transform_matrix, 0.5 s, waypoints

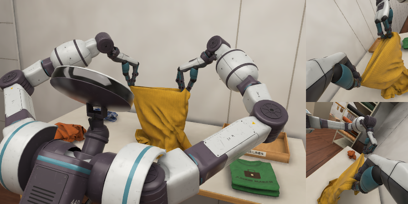R 773 -104 1153, 0 11 -99, -4 99 11, 0, tips 21 44 155, 31 63 155, 6 65 155. L 773 187 1154, 11 -5 -99, -87 48 -12, 0, tips 19 -49 154, 31 -60 154, 6 -63 154. Base. Camera -482 -473 1487, 88 37 -30, 40 -92 3
right matrix: -0.999 -0.036 0.002 0.773 -0.036 0.993 0.113 -0.104 -0.006 0.112 -0.994 1.153; gripper: 0.000; thumb: 0.021 0.044 0.155; index: 0.031 0.063 0.155; middle: 0.006 0.065 0.155
left matrix: -0.486 -0.867 0.113 0.773 -0.874 0.483 -0.051 0.187 -0.010 -0.124 -0.992 1.154; gripper: 0.000; thumb: 0.019 -0.049 0.154; index: 0.031 -0.060 0.154; middle: 0.006 -0.063 0.154
base: 0.000 0.000 0.000

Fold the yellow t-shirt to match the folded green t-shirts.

right matrix: -0.999 0.035 0.014 0.729 0.037 0.986 0.162 -0.108 -0.008 0.163 -0.987 1.229; thumb: 0.023 0.071 0.146; index: 0.029 0.050 0.149; middle: 0.006 0.057 0.152
left matrix: -0.572 -0.808 0.143 0.731 -0.820 0.565 -0.087 0.190 -0.010 -0.167 -0.986 1.230; thumb: 0.024 -0.072 0.147; index: 0.029 -0.048 0.149; middle: 0.007 -0.058 0.152
